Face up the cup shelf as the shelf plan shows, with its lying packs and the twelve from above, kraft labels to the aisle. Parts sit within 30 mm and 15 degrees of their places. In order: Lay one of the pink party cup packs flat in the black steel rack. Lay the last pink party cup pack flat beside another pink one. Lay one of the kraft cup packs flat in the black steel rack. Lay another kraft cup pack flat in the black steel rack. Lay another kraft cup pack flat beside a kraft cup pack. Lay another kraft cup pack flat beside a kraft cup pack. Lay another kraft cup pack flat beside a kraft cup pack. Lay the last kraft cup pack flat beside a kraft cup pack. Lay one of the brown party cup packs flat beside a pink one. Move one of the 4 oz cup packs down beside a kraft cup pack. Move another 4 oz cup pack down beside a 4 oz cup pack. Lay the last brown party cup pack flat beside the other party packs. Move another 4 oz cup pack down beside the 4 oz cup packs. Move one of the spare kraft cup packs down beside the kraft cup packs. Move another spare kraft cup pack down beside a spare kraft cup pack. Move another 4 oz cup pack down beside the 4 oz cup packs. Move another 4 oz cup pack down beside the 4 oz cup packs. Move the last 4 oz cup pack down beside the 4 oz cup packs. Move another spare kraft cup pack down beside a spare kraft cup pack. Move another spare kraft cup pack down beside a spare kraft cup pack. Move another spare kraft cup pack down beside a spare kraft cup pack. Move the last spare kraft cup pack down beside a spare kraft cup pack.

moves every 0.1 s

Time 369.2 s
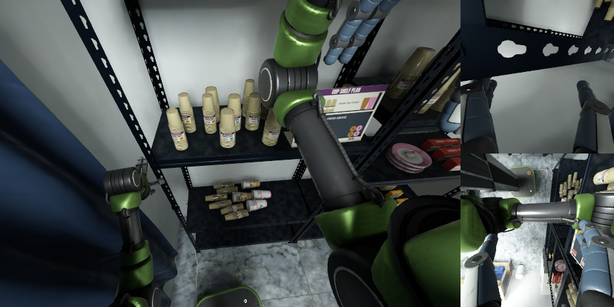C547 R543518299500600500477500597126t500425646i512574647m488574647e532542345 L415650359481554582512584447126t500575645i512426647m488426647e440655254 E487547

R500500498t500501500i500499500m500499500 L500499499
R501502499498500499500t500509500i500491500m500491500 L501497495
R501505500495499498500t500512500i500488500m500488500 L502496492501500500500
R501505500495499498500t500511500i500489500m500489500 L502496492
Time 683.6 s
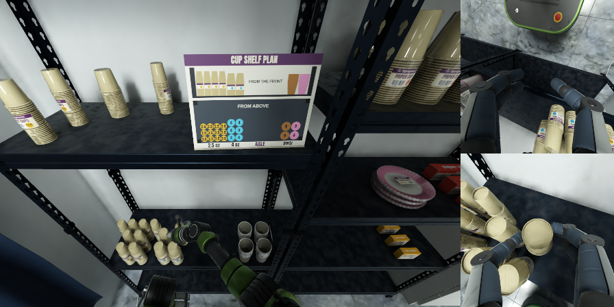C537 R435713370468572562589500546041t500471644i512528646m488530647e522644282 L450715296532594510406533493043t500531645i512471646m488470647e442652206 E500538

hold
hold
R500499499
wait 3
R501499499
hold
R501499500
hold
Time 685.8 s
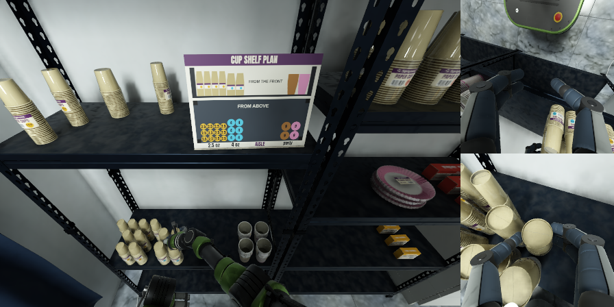C537 R430720368467571562589500546043t500470645i512529646m488531646e515639285 L450715296533594510406533493043t500531645i512471646m488470647e442652206 E500538

Rt500498500i500502500m500502500
Rt500497500i500503500m500504500
Rt500497500i500504500m500504500
Rt500497500
Ri500503500
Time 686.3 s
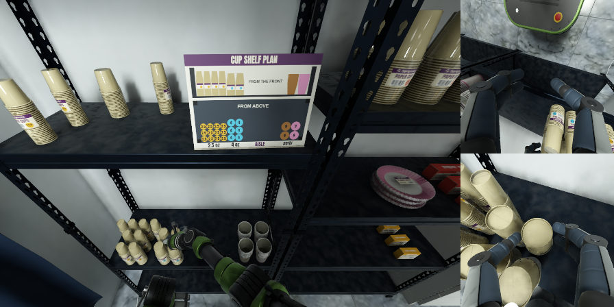C537 R430720368467571562589500546051t500466645i512533646m488535646e515639285 L450715296533594510406533493043t500531645i512471646m488470647e442652206 E500538

Rt500498500i500503500
hold
Rt500498501
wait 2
R502491496
R504482493
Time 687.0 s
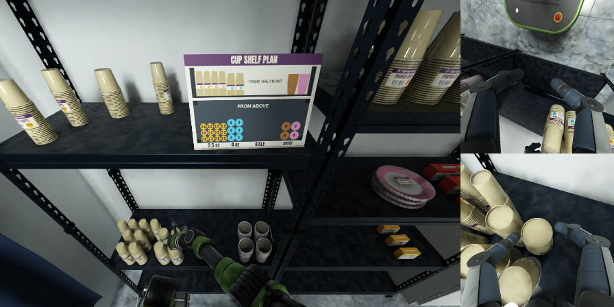C537 R430720368467571562589500546055t500463646i512535646m488536646e516640285 L450715296533594510406533493043t500531645i512471646m488470647e442652206 E500538

R507473490
R514468490 L501498501t500504500i500495501m500496500
R529469495498500500500 L502488509501502500500t500510500i500489501m500490500
R546475501496501500500 L504476519503504500500t500510500m500490500
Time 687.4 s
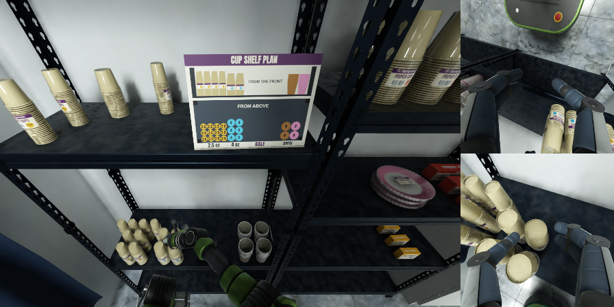C537 R434711365467572562588500547055t500463646i512535646m488536646e524647277 L450714297533594510406533493050t500534646i512467647m488467647e442652206 E500538

R559483506495501500500 L504462530504506500500i500493500
R566490506495501500500 L504454537505507500500
R568494503496501500500 L501450540506508500500
R568497498497502500500 L498450539506508499500
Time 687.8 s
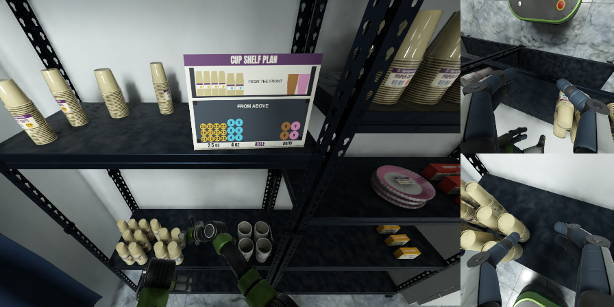C537 R452706366468575558589503546055t500463646i512535646m488536646e536653271 L451703307534593512406534501064t500541645i512460647m488460647e442656216 E500538

R566498493498502499500 L494453536506507499500
R562500488498503499500 L491457533505507498500
R554500484499503499500 L488460530505506498500
R546501482500504500500 L486463528504506498500
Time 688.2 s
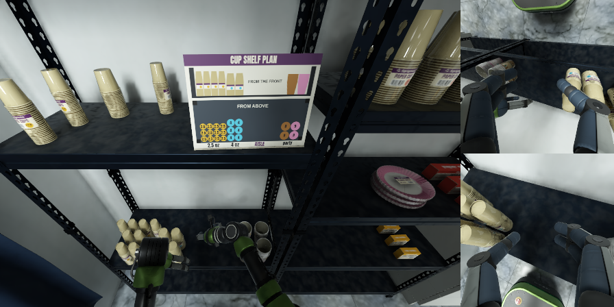C537 R476706363470577557590504543055t500463646i512535646m488536646e546657262 L448686320537592515407535512064t500541645i512460647m488460647e444659229 E500538

R538500480501504500500 L484464526505506498500
R532501480501504499500 L482464524505506497500
R529500479502504499500 L479463522506506497500
R528500478502504499500 L476460520507506496500
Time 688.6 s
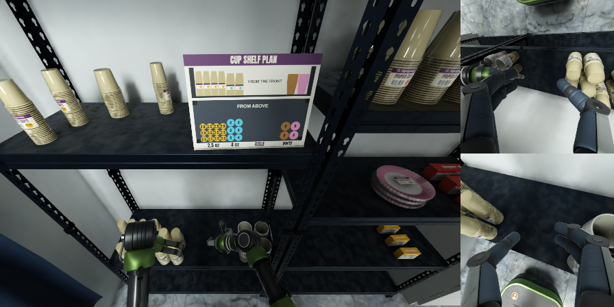C537 R487706356473576559592503539055t500463646i512535646m488536646e551659251 L443673329541589518410537521064t500541645i512460647m488460647e445660241 E500538

R531500475502504499500 L471456518510507496500
R534500472502505498500 L466451516513508496500
R540501467502507497500 L462447512516509496500
R545501462502508495500 L460444508518510497500
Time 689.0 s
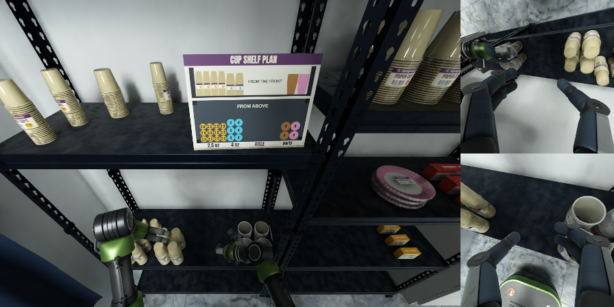C537 R499707348477575562594500534055t500463646i512535646m488536646e556660238 L432658335548584525414538534064t500541645i512460647m488460647e441659252 E500538

R549501458501510494500 L459443503519510497500
R551501456501511493500 L460443500520510498500
R551501456501512493500 L461443497520510499500
R551501455501512492500 L462442494521510500500
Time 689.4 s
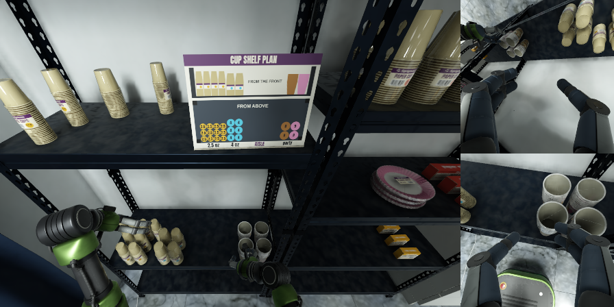C537 R516707333490576565597493523055t500463646i512535646m488536646e561656219 L418638337554575538420531552064t500541645i512460647m488460647e433657261 E500538

R551500456500513491500 L463441492520509500500
R551500455500513490500 L465440489520509501500
R551500455500513490500 L468439487519509502500
R551500455500514490500 L471439484518509503500
